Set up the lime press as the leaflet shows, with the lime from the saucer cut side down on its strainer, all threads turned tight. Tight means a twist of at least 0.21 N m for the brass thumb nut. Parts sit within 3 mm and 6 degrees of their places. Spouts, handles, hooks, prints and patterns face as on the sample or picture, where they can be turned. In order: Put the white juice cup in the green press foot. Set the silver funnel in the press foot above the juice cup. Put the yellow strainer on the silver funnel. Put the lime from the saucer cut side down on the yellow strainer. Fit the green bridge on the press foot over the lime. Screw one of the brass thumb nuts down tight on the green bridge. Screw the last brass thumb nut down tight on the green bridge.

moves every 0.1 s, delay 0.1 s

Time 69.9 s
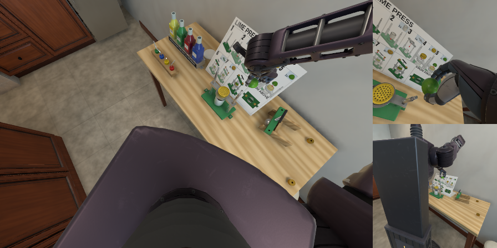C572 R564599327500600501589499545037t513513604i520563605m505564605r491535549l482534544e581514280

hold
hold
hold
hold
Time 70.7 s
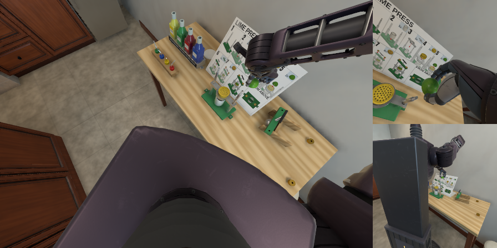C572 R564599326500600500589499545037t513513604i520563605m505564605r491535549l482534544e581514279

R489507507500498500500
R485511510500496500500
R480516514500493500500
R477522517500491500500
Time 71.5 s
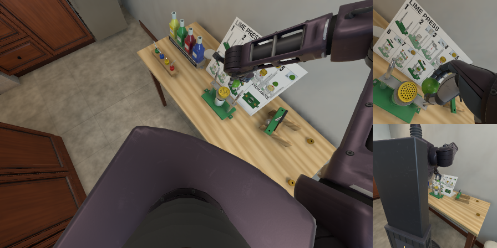C572 R550616337500600499579500562037t513513604i520563605m505564605r491535549l482534544e573531291

R493530504501494500500e501532504
R496525501e501527502
R498517500e500517501
R498510500e499509501
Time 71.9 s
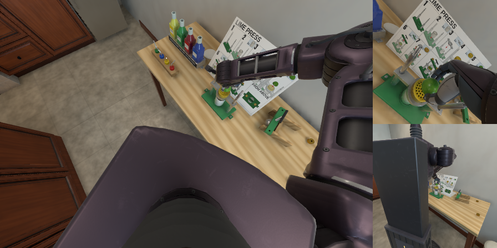C572 R548627339500600500574500567037t513513604i520563605m505564605r491535549l482534544e573541292

R498505500
R499504499
hold
hold
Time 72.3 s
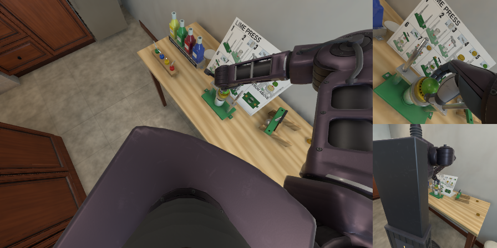C572 R548631340500600500574500567037t513513604i520563605m505564605r491535549l482534544e573544292

hold
R499502500
R498504500
R498505500
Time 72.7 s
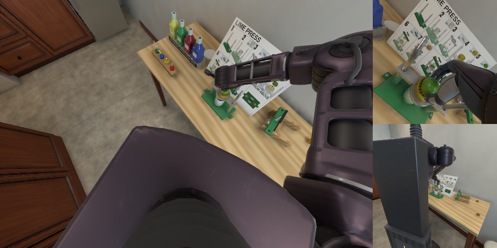C572 R548632340500600500574500567037t513513604i520563605m505564605r491535549l482534544e572545292

R499505500
Re505508497
hold
hold
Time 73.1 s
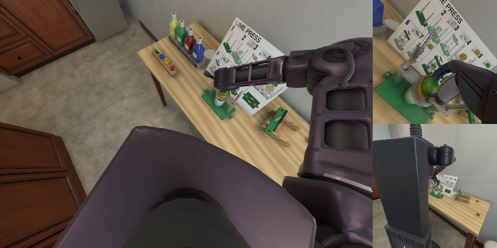C572 R548634340500600500574500567037t513513604i520563605m505564605r491535549l482534544e573548292

hold
Rt501505500m500497500
Rt500502500i500499500m500499500
Rt500499500i500501500m500501500
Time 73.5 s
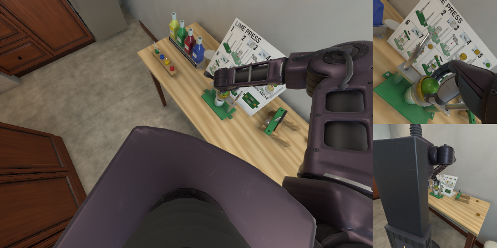C572 R548634340500600500574500567038t513513604i520563605m505565606r491535549l482534544e573548292

Rt500497500i500504500m500503500
Rt500495500i500505500m500505500
Rt500495500i500508500m500506500r500500502l500499502
Rl500499503
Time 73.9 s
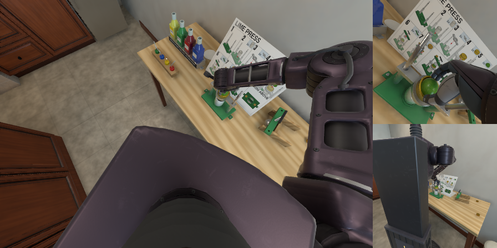C572 R548634340500600500574500567047t513509604i520568606m505569606r491535549l482534545e573548292

Rr500499505
Rl500500503
Rr500499504l501500501
Rr500500502l501500501
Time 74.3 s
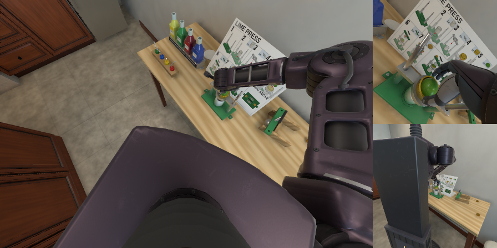C572 R548634340500600500574500567052t513507604i520572606m505571606r491534554l482533548e573548292

Rl501500501
Rr500500501
Rl500500501
hold
R499498499t500497500i500502500m500503500
R499496499
R499492500
R499487500
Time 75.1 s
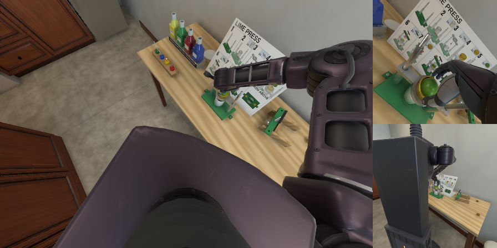C572 R548633340500600500574500567056t513505604i520573606m505574606r491534555l482533549e573547292

R499483500
R499485499
R498489499
hold
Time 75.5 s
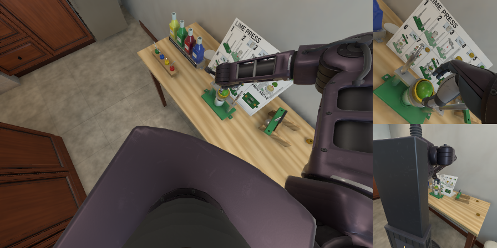C572 R548627340500600500574500567057t513504604i520574606m505574606r491534555l482533549e575543291

R499498500
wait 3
Rt500498500i500503500m500501500r500500501
Rt500494500i499508500m499505500r500498510l501498505
Rt500489500i499512500m499510500r499508532l501499522
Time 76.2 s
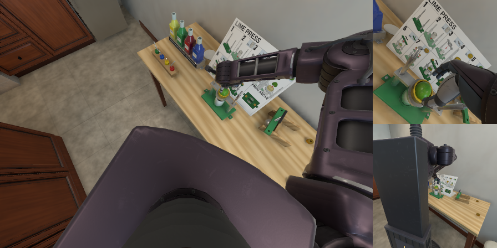C572 R548626340500600500574500567059t513504604i520575606m505575606r491534556l482533549e575542291

Rt500487499i498512499m498513500r496537545l498519539
Rm499511500r498557535l492549534
Ri499503499r499545516l493551516
Rr501525500l496537497
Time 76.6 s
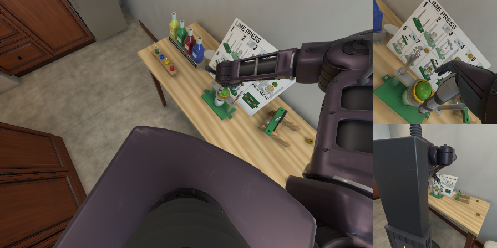C572 R548626340500600500574500567080t513490604i518588605m504588606r489574604l478562593e575542291

Rr501509498l501512495
R499499499t500505501i500495501m500494499r500498499l501494502
R499496499t500511501i500488501m500488499r500489500l500495502
R499490499t500515501i500487501l499495502
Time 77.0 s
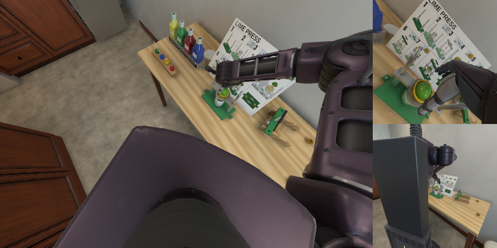C572 R548626340500600500574500567080t513492604i518586605m504586605r490586602l477577591e575542291

R501482499500502500500t500512500i500489500m500488500r500489500l499498500
R504475497499505500500t500502500i500501500m500498500r500495500l500501500
R510469494499510501500t500507500i500497500m500496500r500495500l500500499
R516468491499514502500t500502500i500500499m499500500l500501499e506471491
